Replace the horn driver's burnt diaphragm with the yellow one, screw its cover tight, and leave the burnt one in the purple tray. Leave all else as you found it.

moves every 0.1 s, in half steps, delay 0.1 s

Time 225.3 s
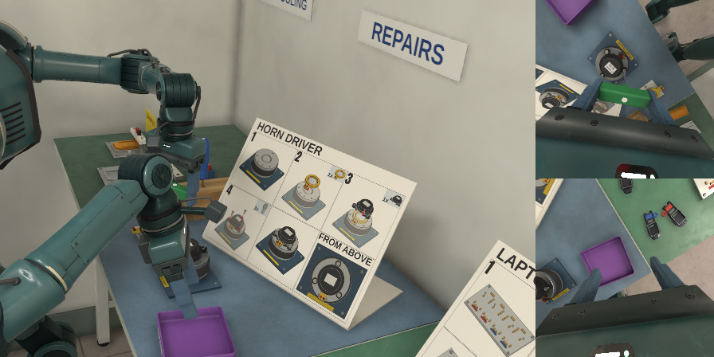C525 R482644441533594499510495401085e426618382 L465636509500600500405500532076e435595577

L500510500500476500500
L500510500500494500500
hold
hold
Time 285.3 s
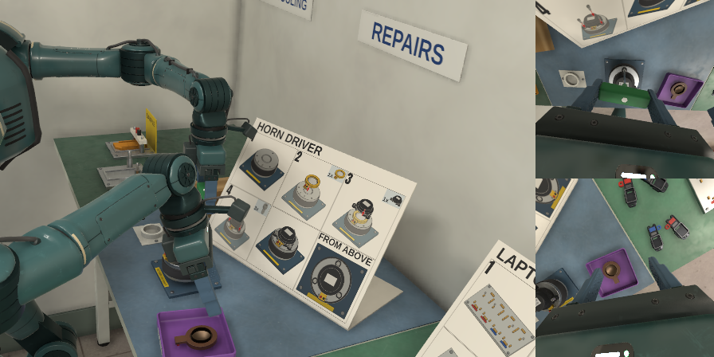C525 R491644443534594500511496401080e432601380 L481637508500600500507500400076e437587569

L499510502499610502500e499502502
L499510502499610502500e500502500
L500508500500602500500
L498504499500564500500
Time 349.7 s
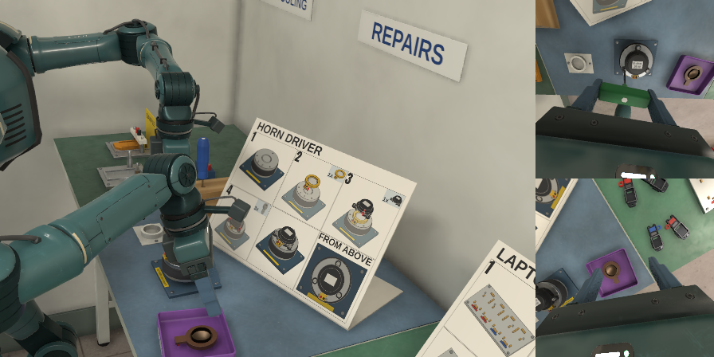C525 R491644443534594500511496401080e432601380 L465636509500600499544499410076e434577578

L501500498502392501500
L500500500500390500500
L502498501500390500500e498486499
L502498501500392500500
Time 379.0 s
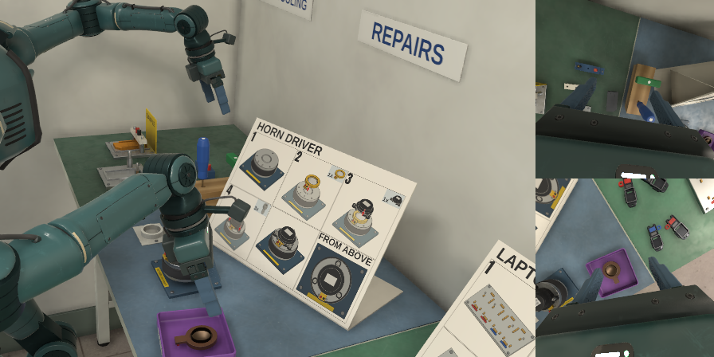C525 R491644443534594500511496401080e432600380 L479618600532594512543497410095e393575624

hold
hold
hold
hold
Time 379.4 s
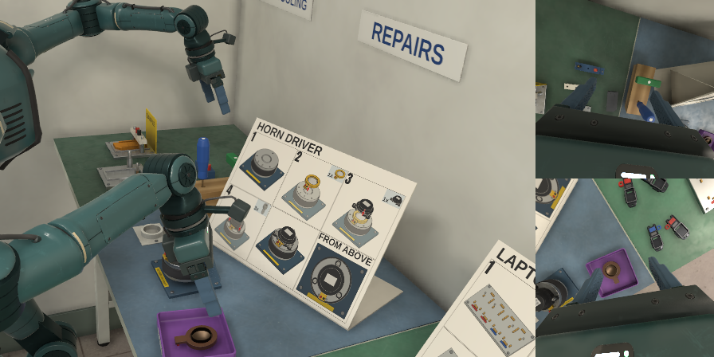C525 R491644443534594500511496401080e432600380 L479618600532594512543497410095e393575624

done
